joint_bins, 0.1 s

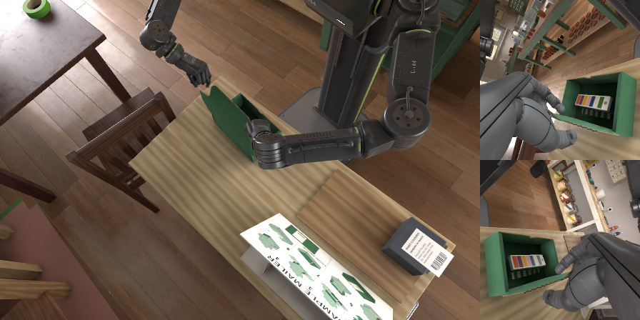R joints 80 45 -85 81 128 -77 -106, 522 -147 212, 18 26 -95, -64 76 9, 15, tips 12 20 105, 13 58 105, 5 37 62, -8 34 55, -18 33 50. L joints 84 42 -90 80 131 -74 -106, 523 123 214, 17 -26 -95, 65 75 -9, 15, tips 13 -20 104, 13 -59 105, 5 -37 62, -8 -34 55, -18 -33 50. Torso joints 770. Base. Camera 762 471 1071, -17 -36 -92, -76 65 -11

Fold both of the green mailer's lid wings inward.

130 127 124 127 130 130 126 46 128 128 128 128 128 128 128 128 128 128 128 128 128 128 128 127 127 128 127 128 129 127 48 128 128 128 128 128 128 128 128 128 128 128 128 128 128 128 128 128 128 128
